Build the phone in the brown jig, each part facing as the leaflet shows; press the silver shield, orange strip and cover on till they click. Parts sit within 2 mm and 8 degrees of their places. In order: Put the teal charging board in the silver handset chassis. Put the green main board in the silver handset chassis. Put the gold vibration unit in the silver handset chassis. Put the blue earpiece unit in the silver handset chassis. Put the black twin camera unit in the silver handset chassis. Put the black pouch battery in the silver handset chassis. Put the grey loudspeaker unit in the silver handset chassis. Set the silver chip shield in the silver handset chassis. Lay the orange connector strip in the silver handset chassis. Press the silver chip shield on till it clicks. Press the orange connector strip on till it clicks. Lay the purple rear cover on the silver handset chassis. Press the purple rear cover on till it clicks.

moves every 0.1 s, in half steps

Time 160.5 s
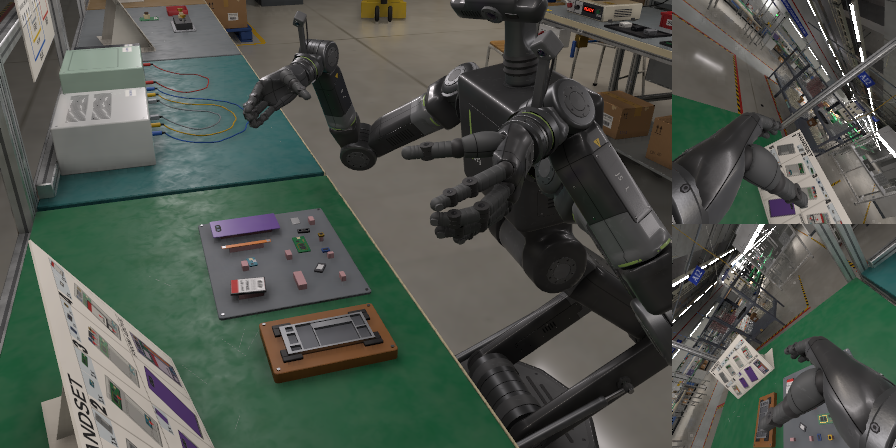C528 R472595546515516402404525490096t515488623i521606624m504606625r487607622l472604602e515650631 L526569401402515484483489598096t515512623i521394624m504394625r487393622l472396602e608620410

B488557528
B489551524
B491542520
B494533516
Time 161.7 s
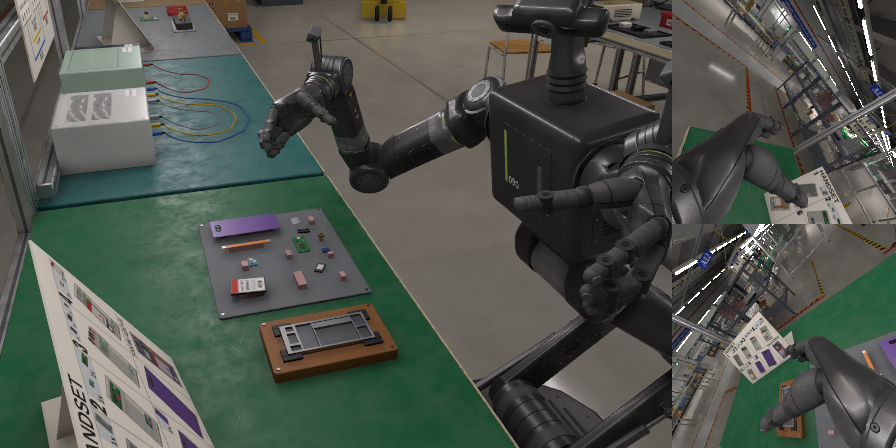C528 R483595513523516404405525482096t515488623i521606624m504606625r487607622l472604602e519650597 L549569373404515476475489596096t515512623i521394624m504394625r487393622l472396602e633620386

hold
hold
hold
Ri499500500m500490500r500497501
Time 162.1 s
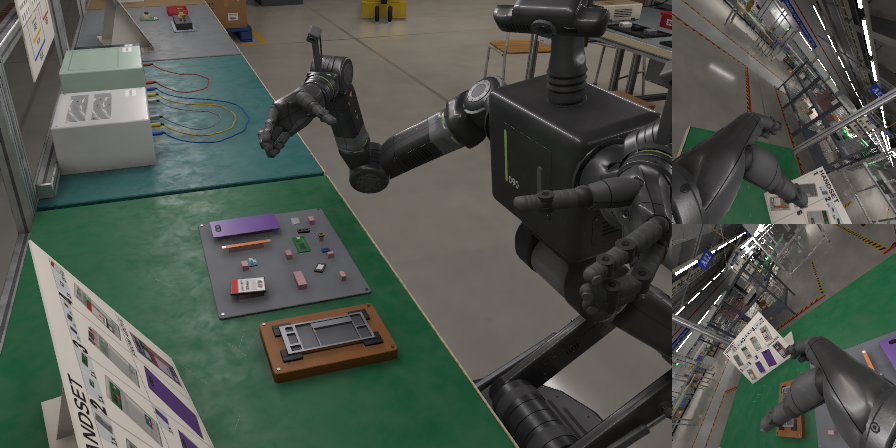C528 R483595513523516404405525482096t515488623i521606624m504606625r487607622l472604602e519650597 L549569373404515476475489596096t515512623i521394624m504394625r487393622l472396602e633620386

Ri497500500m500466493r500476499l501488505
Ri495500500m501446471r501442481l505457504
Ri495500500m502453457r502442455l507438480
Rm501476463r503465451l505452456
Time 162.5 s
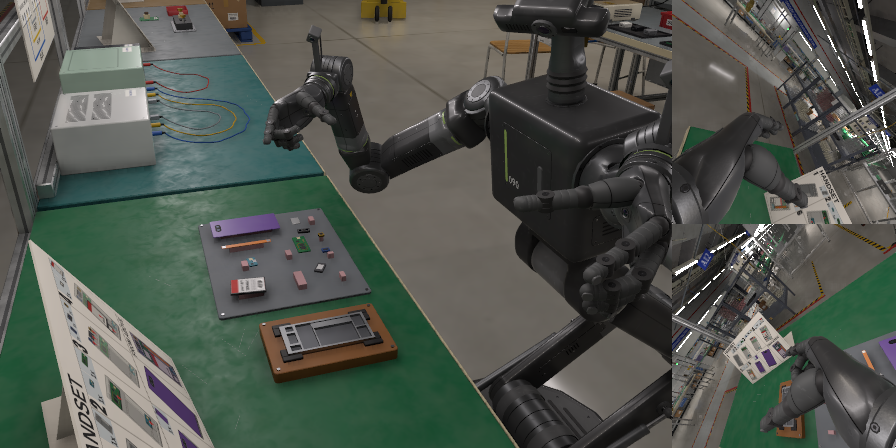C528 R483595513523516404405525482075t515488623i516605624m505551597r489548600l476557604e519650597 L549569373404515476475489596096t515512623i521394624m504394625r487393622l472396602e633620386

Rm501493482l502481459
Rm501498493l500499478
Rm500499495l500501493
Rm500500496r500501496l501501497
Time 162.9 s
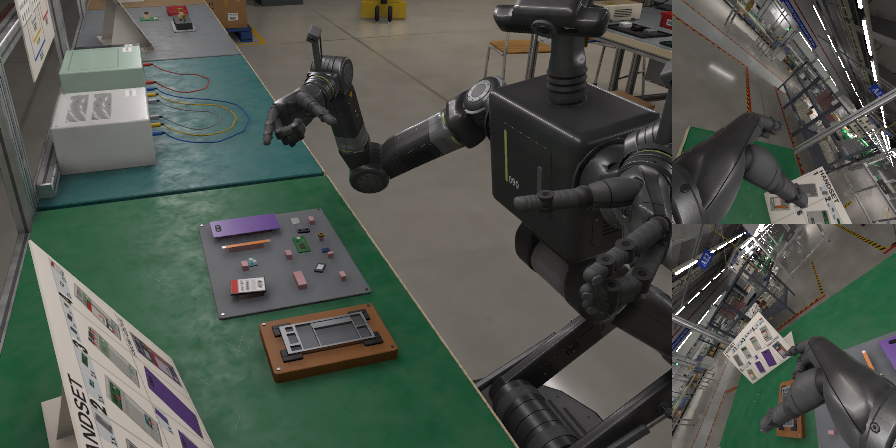C528 R483595513523516404405525482072t515488623i515605624m506543576r490539570l478538561e519650597 L549569373404515476475489596096t515512623i521394624m504394625r487393622l472396602e633619386

R503496500
R506492497496498498500r500500498
R512486492492494497500r500500499e497496500
R518478484486490494500e496494504
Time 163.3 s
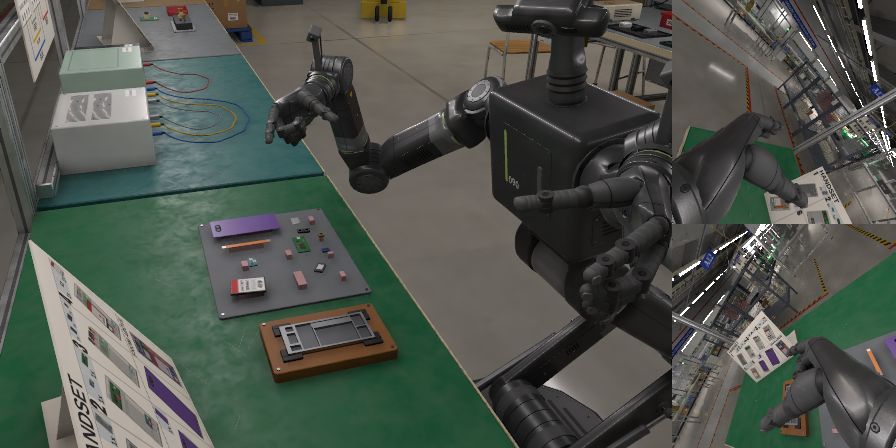C528 R484593512525513404406525479072t515488623i515605624m506544574r490540567l479539560e519650596 L549569373404515476475489596096t515512623i521394624m504394625r487393622l472396602e633620386

R525470477482484489500e494488505
R532462473478480485500e493486504
R538452470472478482500e491484503
R544446470468476475500e490484504
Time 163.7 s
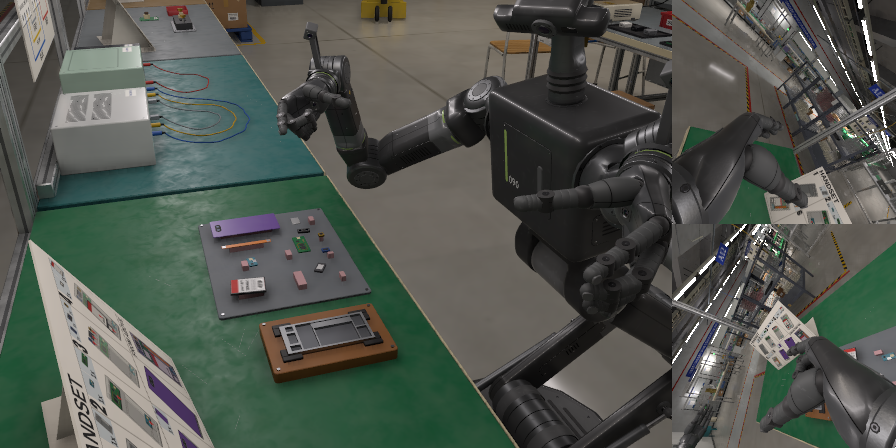C528 R490585506538495407412530463072t515488623i515605624m506544574r490540566l479539560e518647597 L549569373404515476475489596096t515512623i521394624m504394625r487393622l472396602e633619386

R546438471464472468500e490482504
R548430475460468460500e488478505
R543422479458466452500e487476507
R533418486455466443500e487474507
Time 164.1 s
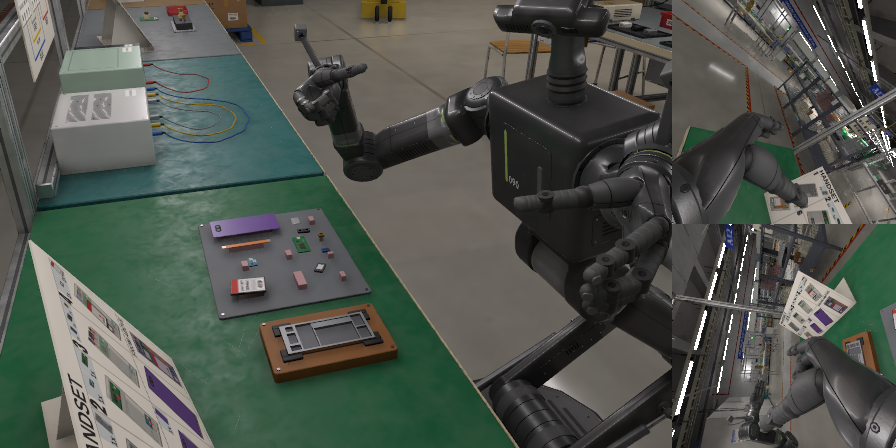C528 R499571502549461422432539438072t515488623i515605624m506544574r490540566l479539560e515643598 L549569373404515476475489596096t515512623i521394624m504394625r487393622l472396602e633620386

R520418492456466435500e488472508
R503420500456466426500e488470508
R483424505458468416500e487470509
R457432507458470408500e487468509
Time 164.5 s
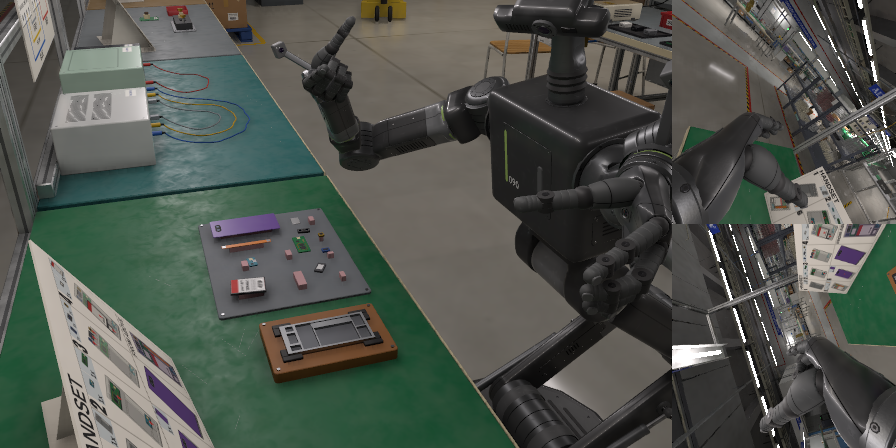C528 R498554502533421449470543415072t515488623i515605624m506544574r490540566l479539560e513637599 L549569373404515476475489596096t515512623i521394624m504394625r487393622l472396602e633620386

R433446507461472400500e488466511
R409466508463476392500e490464510
R389492504465478383500
R374522500466480373500
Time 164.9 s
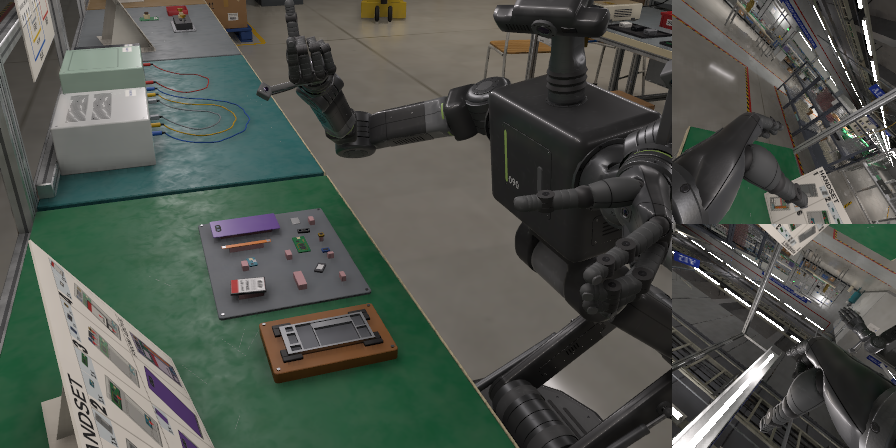C528 R478549503474408471511527404072t515488623i515605624m506544574r490540566l479539560e511631601 L549569373404515476475489596096t515512623i521394624m504394625r487393622l472396602e633619386

R367552492467480364500
R373582487466482357500
R395602481464484359500e486456497
R420612476461484364500e488458492
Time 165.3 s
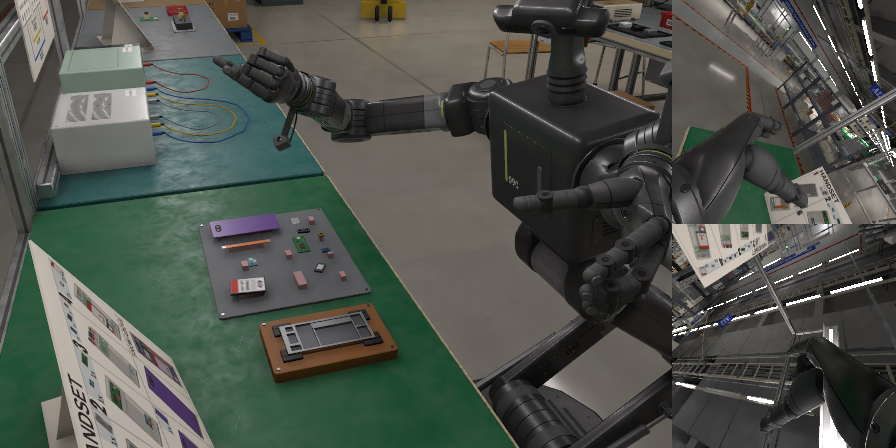C528 R453567500411458480529484406072t515488623i515605624m506544574r490540566l479539560e508622602 L549569373404515476475489596096t515512623i521394624m504394625r487393622l472396602e633620386

R446610474461488375500e488458490
R465606477460494384500e488456490
R481604482462500388500e488458490
R489602488461508394500e490460490
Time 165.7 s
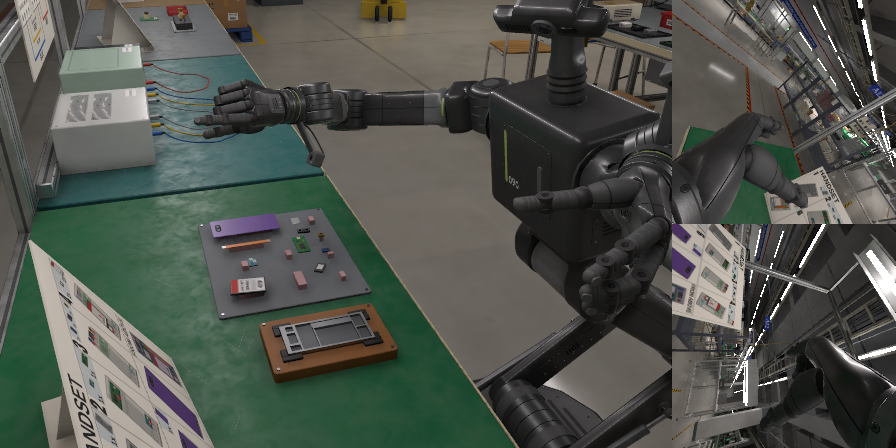C528 R446587496404518479509449414072t515488623i515605624m506544574r490540566l479539560e506615600 L549569373404515476475489596096t515512623i521394624m504394625r487393622l472396602e633620386

R494602497464518397500e492462491
R503606509468526401500e493462490
R508612523472534403500e495466494
R513610534479542410500e496468496
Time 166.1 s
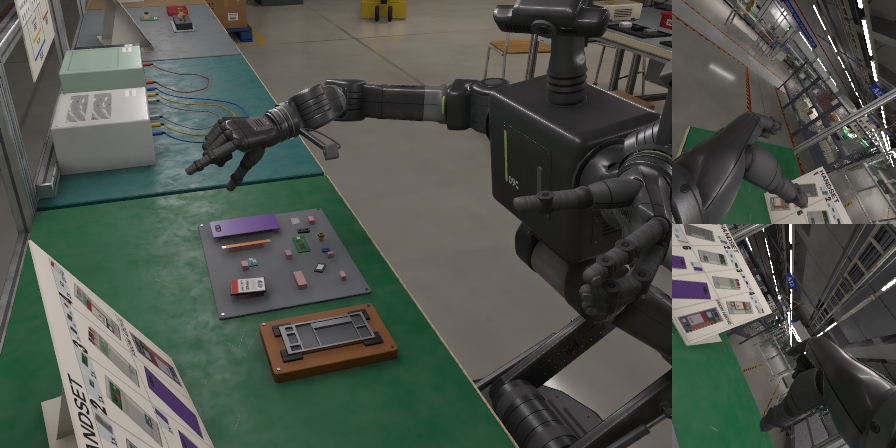C528 R447613497436575483452444432072t515488623i515605624m506544574r490540566l479539560e505608598 L549569373404515476475489596096t515512623i521394624m504394625r487393622l472396602e633620386

R518604543488546416500e497470497
R524592546494544429500e499474496
R526580549499542438500e500478500
R529570549502538446500e500482500
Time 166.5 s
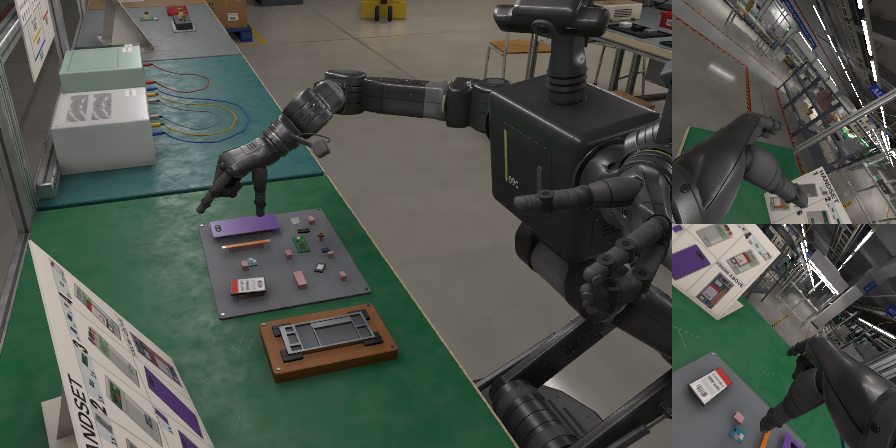C528 R452632506472596493416473454072t515488623i515605624m506544574r490540566l479539560e505604598 L549569373404515476475489596096t515512623i521394624m504394625r487393622l472396602e633619386

R529556546503534453500e500486500
R527546541504530463500e500488500
R523532533504524472500e500490500
R520524528505518479500e500492500
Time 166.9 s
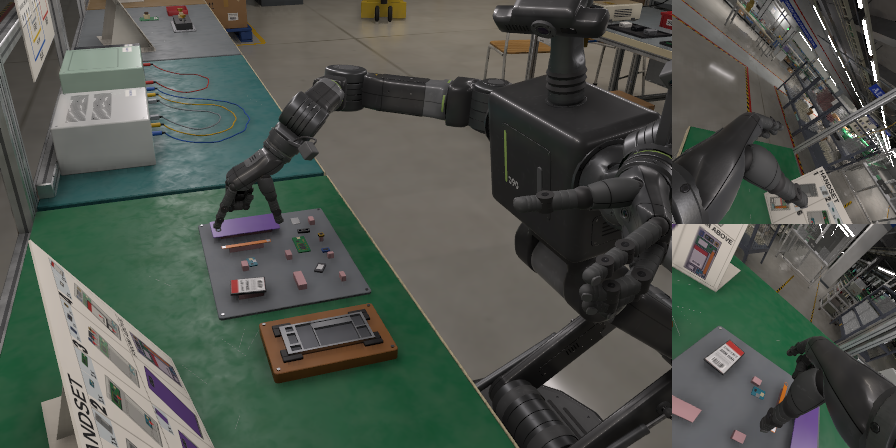C528 R458641514495600498405495470072t515488623i515605624m506544574r490540566l479539560e505601599 L549569373404515476475489596096t515512623i521394624m504394625r487393622l472396602e633620386

R515514519505512485500e500494497
R508506512503508492500
hold
hold
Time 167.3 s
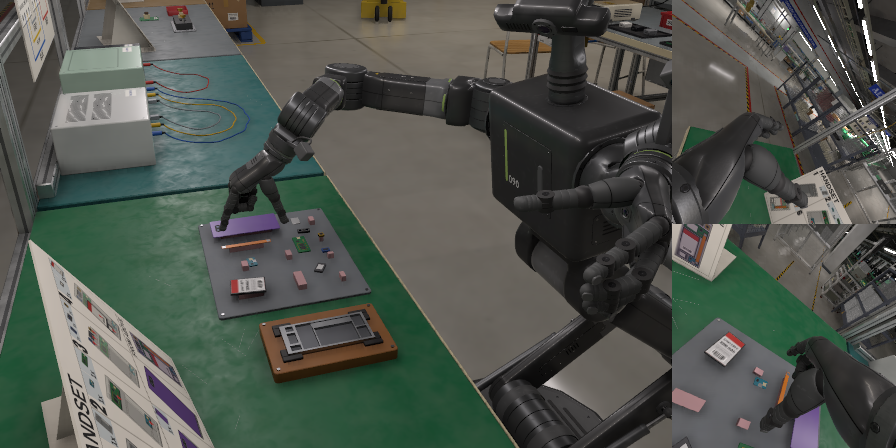C528 R459642515500600500403500475072t515488623i515605624m506544574r490540566l479539560e505601598 L549569373404515476475489596096t515512623i521394624m504394625r487393622l472396602e633619386

R501500501
hold
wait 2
R501496504
R503494506
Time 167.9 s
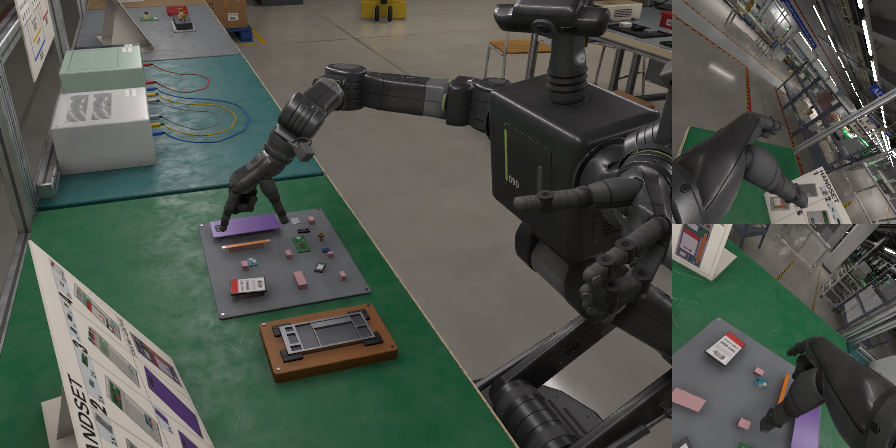C528 R460642515500600500403500475072t515488623i515605624m506544574r490540566l479539560e505601598 L549569373404515476475489596096t515512623i521394624m504394625r487393622l472396602e633619386

hold
R503496503
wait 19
R500502503t500504501i500491502
R500508503t500509502i500485502
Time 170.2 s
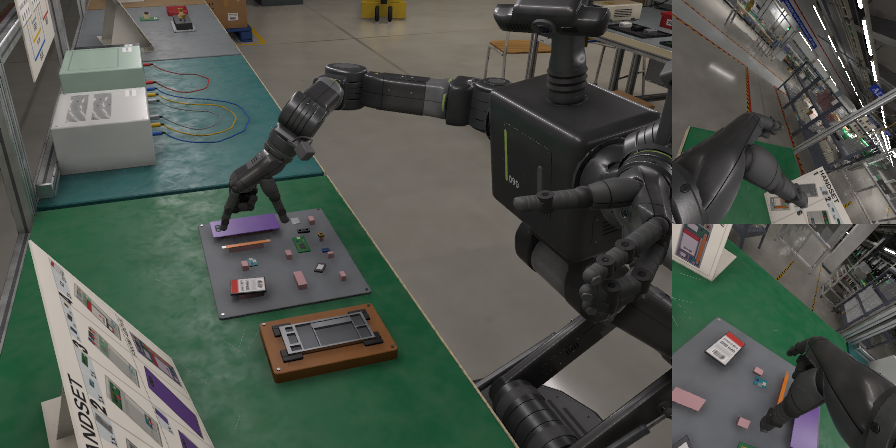C528 R460642516500600500403500475069t515489623i515603624m506544574r490540566l479539560e505601599 L549569373404515476475489596096t515512623i521394624m504394625r487393622l472396602e633619386

R500514503t500511501i500484497
R499518501t500511500i500489492
R497520503t500510495i501490484
R497520503t500510489i501490486
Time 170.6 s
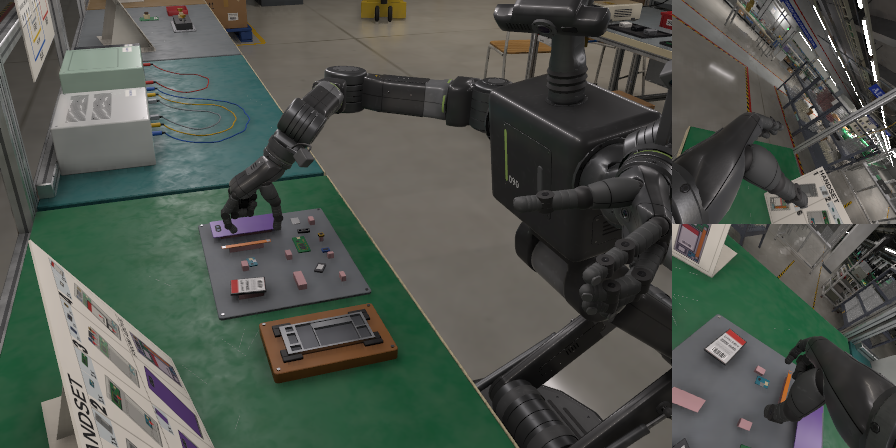C528 R459646516500600500403500475044t515504624i515582616m506544574r490540566l479539560e505602599 L549569373404515476475489596096t515512623i521394624m504394625r487393622l472396602e633619386

R497520503t500512483i501490491
R497520503t500510487i501490498
R497522503t501512493i501495500
R497520503t501511498i500495500
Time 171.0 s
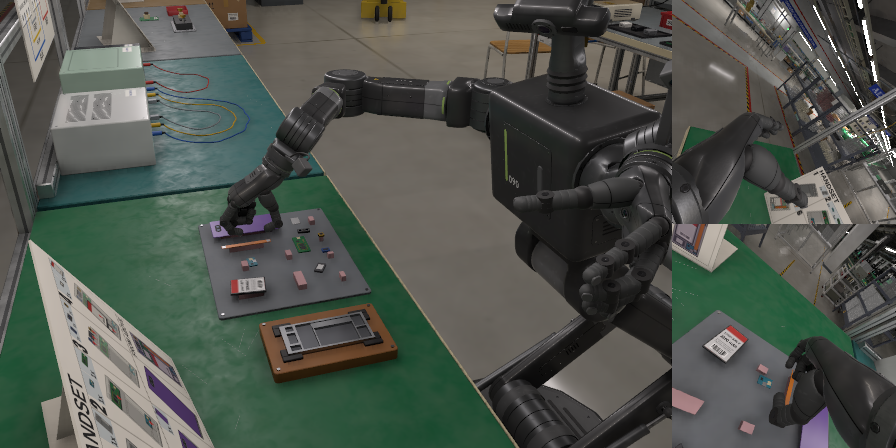C528 R458650516500600500403500475024t516518607i517570608m506544574r490540566l479539560e505605599 L549569373404515476475489596096t515512623i521394624m504394625r487393622l472396602e633619386

R497520503t500503499i500498499l500500499
R497520503t500506497i501491496m500500498r500500498l500500498
R497522503t500499500i500498500m501500500r500501500l500499500
R497520503t501502500m500500501r500500501l500500501
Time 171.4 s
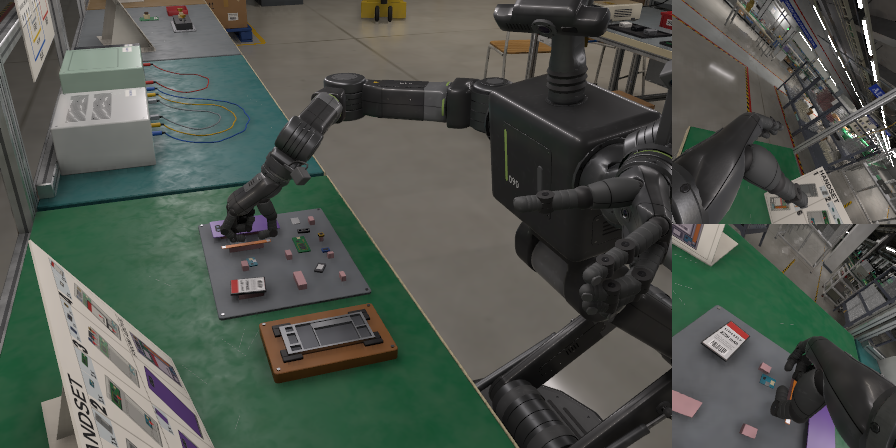C528 R458654516500600500403500475013t516526605i518564606m506543573r490540565l479539559e505607598 L549569373404515476475489596096t515512623i521394624m504394625r487393622l472396602e633619386

R499518501t501503500i500497500m499500500r499500500l501500500
R499512501t501512496i502489495m500500497r500500497l500500498
R500508503t500501500i500501500m500500501r500500499l500500499
Rt500497501i499506502m500500502r500500501l500500501
